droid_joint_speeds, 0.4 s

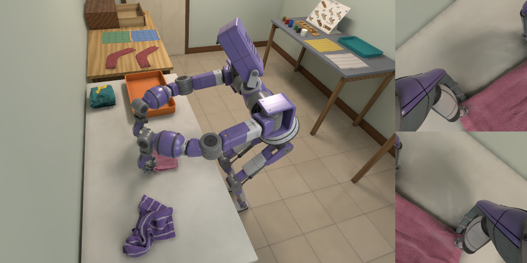R joints 108 13 -73 46 68 -86 30, 631 -102 29, -53 -1 -85, 85 1 -53, 10, tips 15 34 124, 20 58 125, 4 59 125, -13 61 122. L joints 112 16 -83 48 77 -82 32, 629 107 28, -53 0 -85, -85 0 53, 9, tips 15 -35 124, 21 -58 126, 5 -59 126, -13 -61 123. Torso joints 344. Base. Camera 661 859 1034, -23 -66 -71, -96 28 5

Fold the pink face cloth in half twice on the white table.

[0.02, -0.04, 0.01, -0.10, -0.03, 0.07, -0.05, 0.76, 0.000, -0.003, 0.000, -0.001, 0.003, -0.003, 0.000, 0.005, 0.000, -0.001, 0.007, 0.000, 0.01, -0.03, 0.02, -0.08, -0.03, 0.07, -0.03, 0.75, 0.000, 0.004, 0.001, 0.000, -0.004, 0.000, -0.002, -0.005, 0.000, 0.001, 0.002, -0.003, 0.000, 0.000, 0.000, 0.000]
